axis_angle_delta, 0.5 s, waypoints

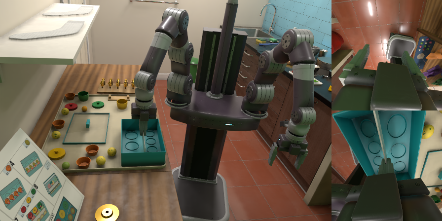R 348 -306 83, 0 0 -100, 27 -96 0, 2. L 351 272 26, 0 0 -100, 0 -100 0, 94. Base. Camera 1191 -152 681, -86 -7 -50, -13 99 8

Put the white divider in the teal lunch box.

right position: 0.0 0.0 -3.3; rotation: -0.17 -0.94 -0.29 0.5; gripper: 0.1
left position: -0.1 0.0 0.0
base: 0.0 0.0 0.0
